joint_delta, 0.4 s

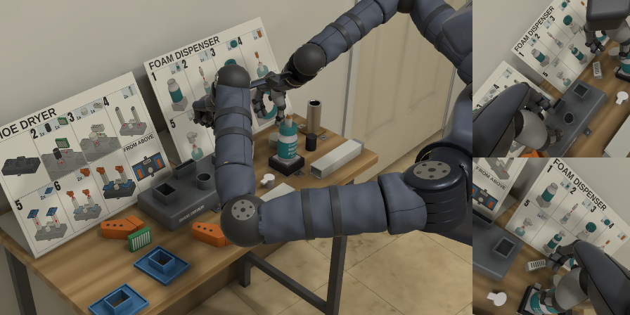R joints 112 27 -114 105 68 -75 99, 574 -102 179, 1 0 -100, 96 -29 1, 39, tips 15 20 125, 24 74 126, 6 74 126, -10 40 66, -22 39 60. L joints 77 34 -59 97 67 -79 22, 598 96 227, 1 0 -100, -83 56 -1, 13, tips 15 -27 124, 15 -66 126, 7 -43 74, -10 -40 66, -21 -40 59. Torso joints 653. Camera -151 1249 1128, 43 -70 -57, -85 -52 0

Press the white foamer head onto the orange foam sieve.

R421391486471478417707501t500499500i500501500m500500500r500500500l500500500 L500544520481524491464499t500500500i500500500m500500500r500500500l500501501
